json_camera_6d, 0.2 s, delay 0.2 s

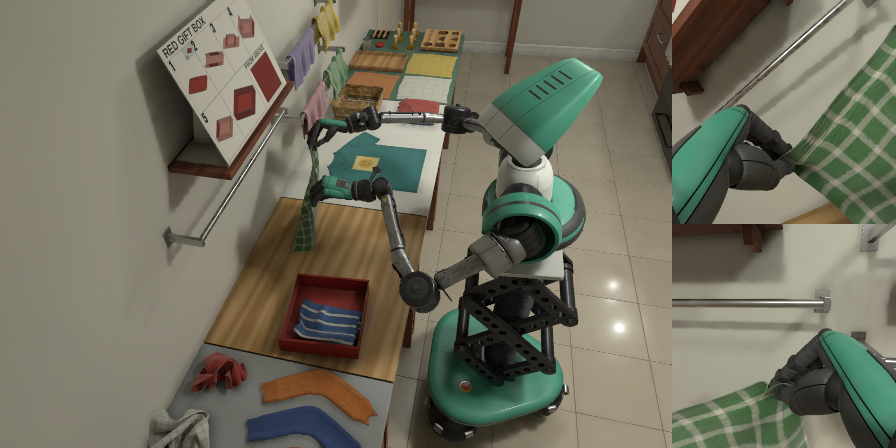R -79 -263 1715, -60 80 8, -80 -60 -2, 0, tips 12 43 124, 22 48 125, 3 50 126, -12 46 122, -28 49 109. L -62 -79 1579, -63 47 62, 75 57 33, 0, tips 14 -45 124, 23 -51 126, 6 -50 126, -12 -47 122, -28 -49 109. Base. Camera 1303, -6 -73 -68
{"right": {"position": [-0.079, -0.263, 1.715], "rotation": [-0.027, 0.076, -0.997, -0.800, -0.599, -0.024], "gripper": 0.000, "thumb": [0.012, 0.043, 0.124], "index": [0.022, 0.048, 0.125], "middle": [0.003, 0.050, 0.126], "ring": [-0.012, 0.046, 0.122], "little": [-0.028, 0.049, 0.109]}, "left": {"position": [-0.062, -0.079, 1.579], "rotation": [0.201, -0.677, 0.708, 0.753, 0.569, 0.331], "gripper": 0.000, "thumb": [0.014, -0.045, 0.124], "index": [0.023, -0.051, 0.126], "middle": [0.006, -0.050, 0.126], "ring": [-0.012, -0.047, 0.122], "little": [-0.028, -0.049, 0.109]}, "base": [0.000, 0.000, 0.000]}

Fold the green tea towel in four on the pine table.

{"right": {"position": [-0.065, -0.255, 1.721], "rotation": [0.023, 0.231, -0.973, -0.834, -0.533, -0.146], "gripper": 0.000, "thumb": [0.021, 0.085, 0.097], "index": [0.018, 0.024, 0.112], "middle": [0.006, 0.036, 0.117], "ring": [-0.012, 0.046, 0.122], "little": [-0.028, 0.049, 0.109]}, "left": {"position": [-0.035, -0.056, 1.589], "rotation": [0.189, -0.677, 0.712, 0.763, 0.558, 0.328], "gripper": 0.000, "thumb": [0.021, -0.084, 0.098], "index": [0.017, -0.025, 0.112], "middle": [0.005, -0.036, 0.118], "ring": [-0.012, -0.047, 0.122], "little": [-0.028, -0.049, 0.109]}, "base": [0.000, 0.000, 0.000]}
